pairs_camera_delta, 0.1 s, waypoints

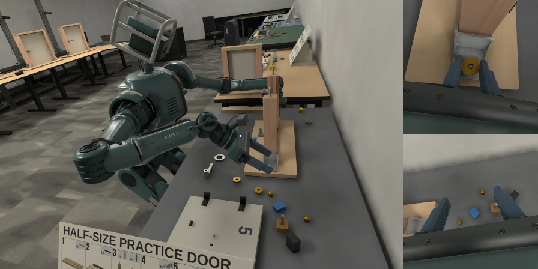R 191 75 701, 87 49 7, -20 49 -85, 75. L 383 -82 1277, -17 96 -22, -92 -8 38, 29. Base. Camera 1378, -14 -87 -48

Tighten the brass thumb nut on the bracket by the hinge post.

R: position x=+0 y=+0 z=+0 rotation rx=+0.3 ry=-0.6 rz=+0.0 | L: position x=+1 y=+1 z=+1 rotation rx=+2.6 ry=+15.6 rz=+8.6 grip=-10 | base forward=+0 left=+0 turn_left=+0.0
